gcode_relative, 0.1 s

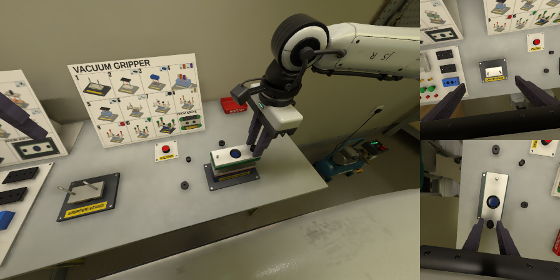R 346 -203 955, 0 0 -100, 100 -1 0, 33. L 401 331 1083, 0 0 -100, 0 -100 0, 128. Base. Head -14 51. Camera 144 -19 1286, 61 -15 -78, -24 -97 0

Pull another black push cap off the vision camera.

T1 G91 G1 X0.0 Y0.0 Z0.0 A0.0 B0.0 C0.0 S0.0
